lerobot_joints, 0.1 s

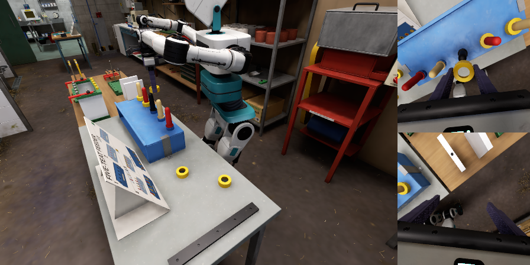R joints 138 75 -121 100 -76 103 53, 400 -440 276, 0 0 -100, -50 -87 0, 128. L joints 106 15 -90 92 -74 93 74, 427 11 248, 0 0 -100, -6 -100 0, 53. Torso joints 358. Base. Camera 483 1038 643, -22 -79 -57, -95 30 -4
{"right_j1.pos": 137.6, "right_j2.pos": 74.8, "right_j3.pos": -121.3, "right_j4.pos": 99.6, "right_j5.pos": -76.2, "right_j6.pos": 102.8, "right_j7.pos": 52.9, "right_grip.pos": 100, "left_j1.pos": 106.5, "left_j2.pos": 14.5, "left_j3.pos": -90.3, "left_j4.pos": 91.6, "left_j5.pos": -74.1, "left_j6.pos": 93.2, "left_j7.pos": 74.1, "left_grip.pos": 41, "t1.pos": 358.4, "forward.pos": 0.0, "left.pos": 0.0, "turn_left.pos": 0.0}

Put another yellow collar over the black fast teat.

{"right_j1.pos": 137.7, "right_j2.pos": 74.8, "right_j3.pos": -121.3, "right_j4.pos": 99.6, "right_j5.pos": -76.2, "right_j6.pos": 102.8, "right_j7.pos": 52.9, "right_grip.pos": 100, "left_j1.pos": 104.5, "left_j2.pos": 13.3, "left_j3.pos": -91.6, "left_j4.pos": 87.3, "left_j5.pos": -76.1, "left_j6.pos": 92.3, "left_j7.pos": 70.7, "left_grip.pos": 35, "t1.pos": 358.3, "forward.pos": 0.0, "left.pos": 0.0, "turn_left.pos": 0.0}
